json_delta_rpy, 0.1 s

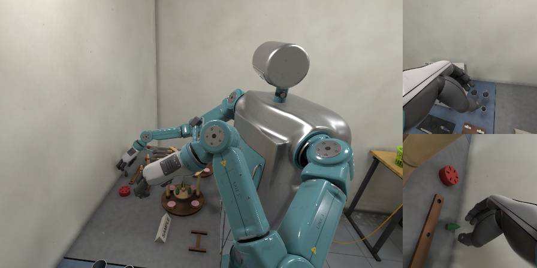R 557 -494 65, 27 -35 -90, 80 61 0, 33, tips 15 22 125, 21 70 125, 4 71 125. L 460 131 428, 11 -46 -88, -97 -24 0, 31, tips 15 -23 125, 22 -69 125, 4 -70 125. Base. Camera 500 549 784, -31 -84 -44, -95 31 7

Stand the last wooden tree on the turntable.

{"right": {"position": {"x": 0.4, "y": 0.4, "z": -3.9}}}
